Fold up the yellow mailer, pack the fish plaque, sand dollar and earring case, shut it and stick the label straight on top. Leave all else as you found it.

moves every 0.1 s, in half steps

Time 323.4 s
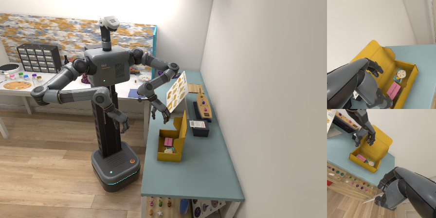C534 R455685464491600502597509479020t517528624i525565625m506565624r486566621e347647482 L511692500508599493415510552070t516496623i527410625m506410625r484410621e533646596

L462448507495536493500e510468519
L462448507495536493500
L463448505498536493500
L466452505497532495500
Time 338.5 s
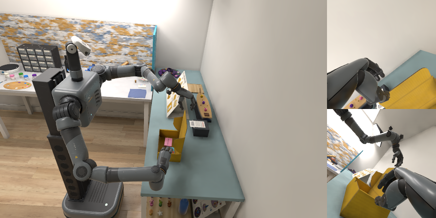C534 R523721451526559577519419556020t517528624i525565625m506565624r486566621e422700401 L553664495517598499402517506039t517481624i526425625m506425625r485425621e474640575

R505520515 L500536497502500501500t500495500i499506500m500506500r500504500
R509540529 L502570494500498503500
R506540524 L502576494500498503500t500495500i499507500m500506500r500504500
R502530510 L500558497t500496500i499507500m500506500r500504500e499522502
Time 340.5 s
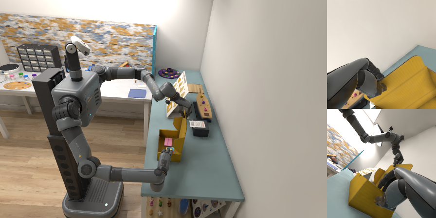C534 R524730455526557578517418555022t517528624i525566625m506567625r486566621e426701406 L553679494516599499401516506000t517462623i524449624m506448624r487448622e474646575

Rm500489497 L507502498
hold
hold
Rm500489496 L500502500499498486500
Rm500488496 L499502502499498470500r501508496
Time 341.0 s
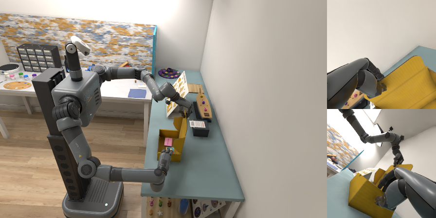C534 R524730455526557578517418555022t517528624i525566625m506567625r486566621e426701406 L553679494517598499402517506000t517462623i524449624m506448624r487448622e474647576

L496504502499500465500
L496504502498500463500
Rm500488496 L497506500496498465500
L497506500498498466500
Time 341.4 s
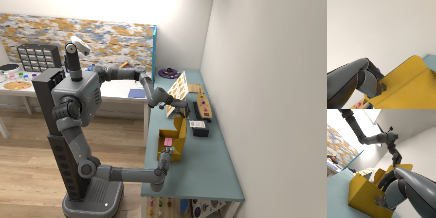C534 R524730455526557578517418555021t517528624i525565625m506567625r486566621e426701406 L552679494545589497411546505000t516462623i524449625m506448624r487448622e472652581

L497506500499498465500
Rm500487496 L499506502498498463500
L499506502498498463500
L499506502499498462500
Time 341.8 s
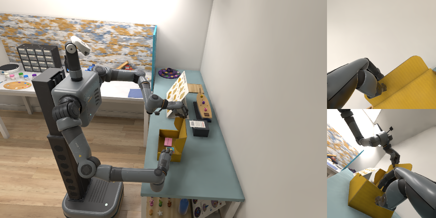C534 R524729455526557578517418555021t517528624i525565625m506566625r486566621e426701406 L551680494567574496426567504000t516462623i524449625m506448624r487448622e470658583

L499504502499498462500e496522499
Rm500487495 L499504502499498462500
L499504504497498460500
R497520500 L498504506497498460500t507466482i498521490m500509495r501509495
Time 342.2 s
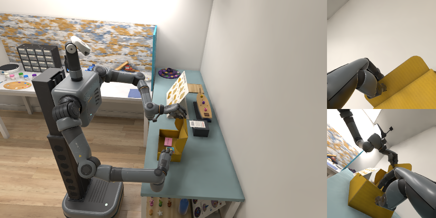C534 R524729455526557578517418555021t517528624i525565625m506566625r486566621e426701406 L549681493584554495446584504000t516463623i524449625m506448624r487448622e469664583

L496502507497498460500e498518493
Rm500487495 L495502506497498460500e501516487
Ri500494499 L493504505497498460500e502518483
L490506505499498459500e501524477
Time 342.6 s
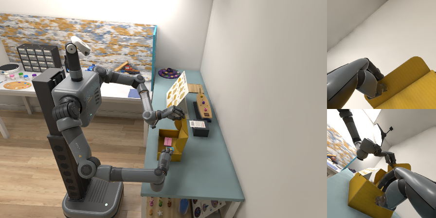C534 R524729455526557578517418555021t517528624i525565625m506566625r486566621e426701406 L547682494595531494469595502000t517464623i524448625m506449624r487448622e469668580

Ri500495499 L486512507497496458500e500524476
Rm500486495 L483520507497496460500
L480546504498498469500
L482566503
